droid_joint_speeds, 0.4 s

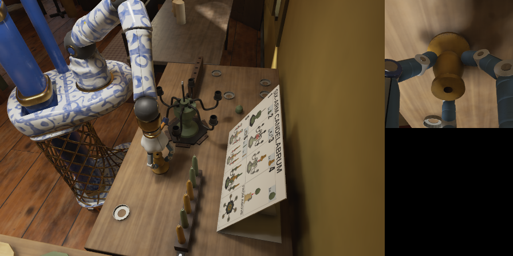R joints 45 50 -37 107 46 40 -35, 187 -428 808, 0 1 -100, 26 -97 -1, 35, tips 0 -25 147, 23 13 147, -22 13 146. Torso joints 537. Base. Camera 111 -998 1551, 24 64 -72, 91 -40 -5

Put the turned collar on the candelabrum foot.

[-0.04, -0.08, -0.06, 0.02, -0.07, 0.06, 0.05, 0.91, 0.000, 0.029, -0.013, -0.039, -0.023, -0.018, 0.032, -0.018, -0.016, 0.000, 0.000, 0.000, 0.000]
